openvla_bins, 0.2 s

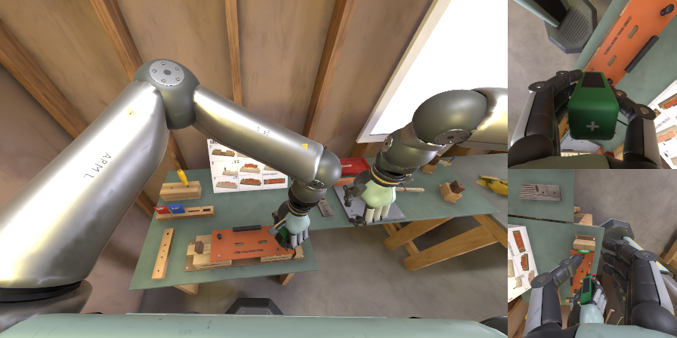R 289 118 486, 1 68 74, 28 70 -65, 30, tips 0 -25 145, 23 23 146, 0 23 146, -23 23 146. L 97 208 544, -12 73 67, -58 -60 55, 36, tips 0 27 145, 23 -23 147, 0 -26 147, -23 -24 146. Base. Camera 1647, 0 -68 -74

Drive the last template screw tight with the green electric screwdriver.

128 128 128 128 128 128 60 128 128 128 128 128 128 128 128 128 128 128 128 128 130 130 128 128 128 43 128 128 128 128 128 128 128 128 128 128 128 128 128 128 128
